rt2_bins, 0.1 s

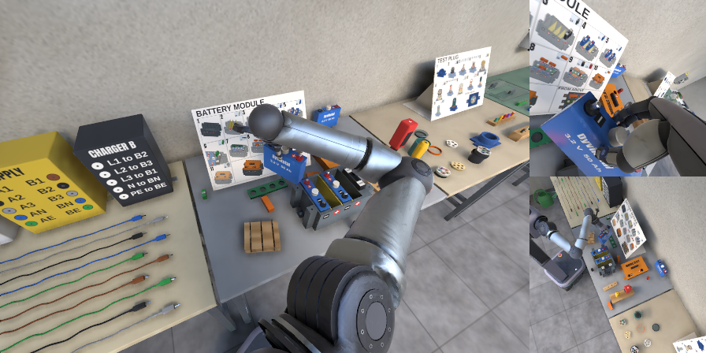R 362 -440 238, 1 -9 -100, 10 -99 9, 30, tips 13 18 104, 20 61 105, 6 61 106, -8 36 47. Base. Head -48 49. Camera 103 -63 645, 44 -49 -75, -75 -66 0

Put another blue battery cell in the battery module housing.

0 123 125 128 127 128 123 208 128 128 128 128 128 128 128 128 128 128 128 128 128 128 128 128 128
